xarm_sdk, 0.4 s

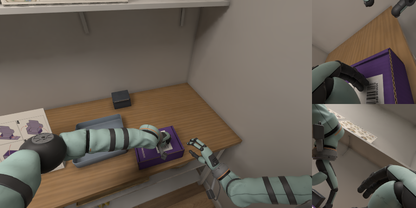R 330 -258 998, 81 35 -47, 49 4 87, 27, tips 12 19 104, 18 59 105, 3 59 105. L 412 -173 925, 2 -1 -100, -57 82 -1, 41, tips 13 -12 104, 18 -66 106, 3 -66 105. Base. Head -17 40. Camera 83 -27 1509, 71 -22 -66, -30 -96 1
right.set_servo_cartesian([330.3, -257.6, 997.7, 118.5, -7.9, 109.0])
right.set_gripper_position(282)
right.move_thumb(12.3, 19.4, 104.3)
right.move_index(17.9, 58.7, 105.5)
right.move_middle(3.5, 58.8, 104.8)
left.set_servo_cartesian([412.4, -172.7, 925.2, -179.2, 0.6, -145.3])
left.set_gripper_position(436)
left.move_thumb(12.7, -12.0, 104.3)
left.move_index(18.0, -65.9, 105.5)
left.move_middle(3.3, -65.9, 105.2)
base.move(0.0, 0.0, 0.0)
head.move(-17.2, 40.2)

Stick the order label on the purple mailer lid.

right.set_servo_cartesian([295.7, -257.8, 1024.3, 118.6, -7.9, 109.0])
right.set_gripper_position(753)
right.move_thumb(12.2, -4.3, 104.4)
right.move_index(18.0, 83.5, 105.6)
right.move_middle(3.4, 83.6, 104.9)
left.set_servo_cartesian([402.8, -158.7, 956.1, -179.9, 0.6, -145.3])
left.set_gripper_position(850)
left.move_thumb(12.7, 10.6, 103.5)
left.move_index(18.1, -87.6, 104.7)
left.move_middle(3.8, -90.5, 104.8)
head.move(-17.1, 40.2)
